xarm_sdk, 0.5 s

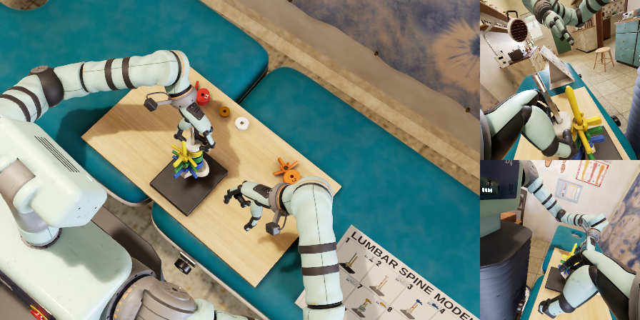R 331 -197 1015, -46 12 -88, 26 97 0, 39, tips 13 4 105, 13 75 105, 5 36 63. L 417 0 920, -42 -11 -90, -24 97 0, 20, tips 15 -16 91, 14 -60 92, 5 -36 58. Camera -39 -423 2339, 33 21 -92, 62 -78 4
right.set_servo_cartesian([331.1, -197.0, 1014.5, 179.9, -28.4, 165.0])
right.set_gripper_position(416)
right.move_thumb(12.7, 3.5, 104.6)
right.move_index(12.9, 74.8, 105.5)
right.move_middle(5.2, 36.4, 62.5)
left.set_servo_cartesian([417.4, -0.5, 919.9, -179.8, -25.5, -166.2])
left.set_gripper_position(214)
left.move_thumb(15.0, -15.5, 91.1)
left.move_index(13.8, -60.4, 91.6)
left.move_middle(5.5, -36.4, 57.6)

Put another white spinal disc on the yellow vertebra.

right.set_servo_cartesian([331.0, -196.9, 1014.6, 180.0, -28.4, 165.0])
right.move_thumb(12.7, 3.6, 104.6)
right.move_index(12.9, 75.0, 105.5)
right.move_middle(5.2, 36.4, 62.1)
left.set_servo_cartesian([417.1, -0.9, 918.4, -179.8, -25.4, -166.2])
left.set_gripper_position(273)
left.move_thumb(15.0, -12.1, 90.9)
left.move_index(13.8, -63.8, 91.5)
left.move_middle(5.4, -36.4, 57.5)
